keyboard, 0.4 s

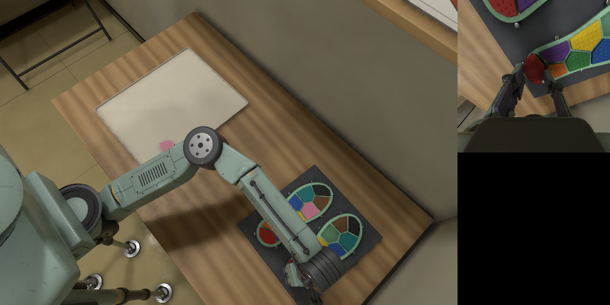R 185 902 34, -1 100 0, 98 1 18, 36. Base. Camera 962, 0 91 40, 100 0 0

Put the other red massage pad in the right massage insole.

> d6 f4 s5 q1 x10
